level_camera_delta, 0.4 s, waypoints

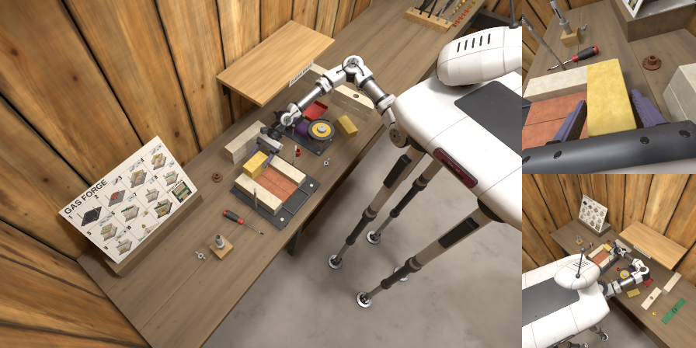R -28 1149 792, -53 58 -62, -76 -1 65, 70. Base. Camera 1252, -1 85 53, 100 1 0

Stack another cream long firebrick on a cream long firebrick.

R512451502502500503499 B500500500
